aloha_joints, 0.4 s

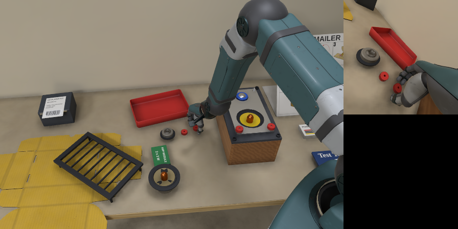R joints 27 68 96 -21 0, 583 -248 15, 0 0 -100, 89 -45 0, 35, tips 15 22 124, 23 72 125, 6 72 125. Torso joints 795. Base. Camera 110 386 839, 49 -53 -69, -75 -66 -3
[0.468, 1.183, 1.670, -0.359, 0.001, 0.37, 0.015, 0.022, 0.124, 0.023, 0.072, 0.125, 0.006, 0.072, 0.125, 0.795, 0.000, 0.000, 0.000]

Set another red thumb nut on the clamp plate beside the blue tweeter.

[0.467, 1.185, 1.670, -0.360, 0.001, 0.13, 0.015, 0.033, 0.124, 0.024, 0.060, 0.125, 0.006, 0.060, 0.125, 0.795, 0.000, 0.000, 0.000]
